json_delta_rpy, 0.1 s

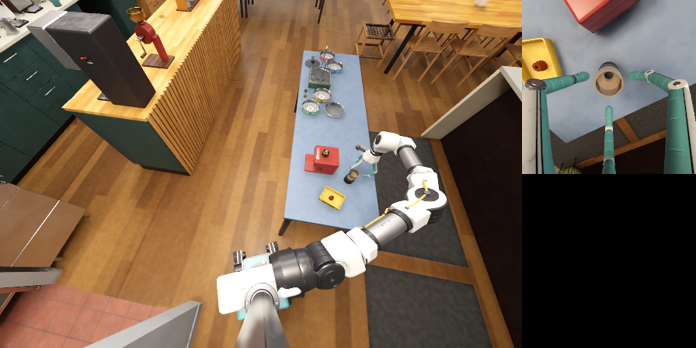R 445 -702 126, 0 0 -100, 11 -99 0, 79, tips 0 -46 199, 40 23 199, -40 23 199. Base. Camera 57 -27 1087, 46 -9 -88, -21 -98 -1

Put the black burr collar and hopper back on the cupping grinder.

{"arm": {"position": {"x": 0.1, "y": 0.1, "z": -7.9}, "rotation": {"roll": 0.0, "pitch": 0.0, "yaw": 0.5}}}
